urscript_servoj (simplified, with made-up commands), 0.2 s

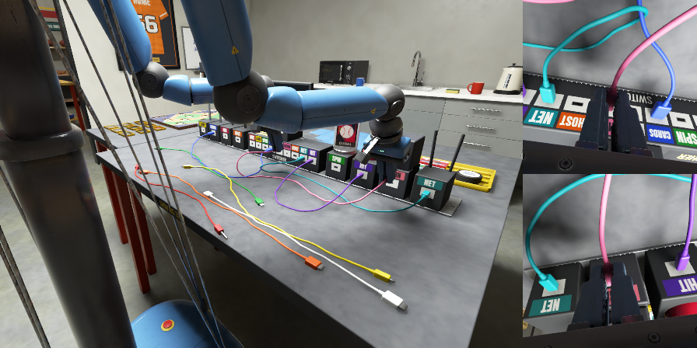R joints 26 7 85 11 -69 -28, 534 -388 89, 43 0 -90, -1 100 0, 10. L joints -30 12 79 -11 -73 32, 530 0 87, 36 1 -93, -1 100 1, 10. Torso joints 831. Base. Camera -168 -625 377, 65 66 -39, 71 -70 -1
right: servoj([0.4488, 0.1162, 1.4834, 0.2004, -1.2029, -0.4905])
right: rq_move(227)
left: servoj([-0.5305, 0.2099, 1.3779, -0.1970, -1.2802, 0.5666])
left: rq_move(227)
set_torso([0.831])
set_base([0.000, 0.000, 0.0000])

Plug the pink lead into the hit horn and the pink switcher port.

right: servoj([0.4416, 0.1367, 1.4022, 0.2024, -1.1410, -0.4958])
right: rq_move(254)
left: servoj([-0.5241, 0.2295, 1.2929, -0.1974, -1.2126, 0.5739])
left: rq_move(254)
set_base([0.000, 0.000, 0.0005])
